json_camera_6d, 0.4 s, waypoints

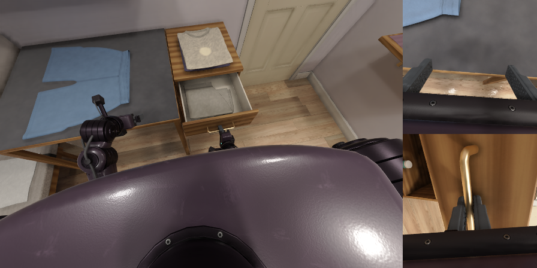R 106 -31 795, -19 -69 70, -8 -70 -71, 10. L -312 -64 591, -13 -28 95, 98 -19 8, 110. Base. Camera 775, 0 -39 -92
{"right": {"position": [0.106, -0.031, 0.795], "rotation": [-0.979, 0.187, -0.080, -0.076, -0.702, -0.708], "gripper": 0.010}, "left": {"position": [-0.312, -0.064, 0.591], "rotation": [-0.159, -0.941, -0.298, 0.979, -0.190, 0.078], "gripper": 0.110}, "base": [0.000, 0.000, 0.000]}

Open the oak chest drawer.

{"right": {"position": [0.108, -0.021, 0.788], "rotation": [-0.981, 0.178, -0.078, -0.072, -0.703, -0.708], "gripper": 0.000}, "left": {"position": [-0.312, -0.064, 0.591], "rotation": [-0.159, -0.941, -0.298, 0.979, -0.190, 0.077], "gripper": 0.110}, "base": [0.000, 0.000, 0.000]}
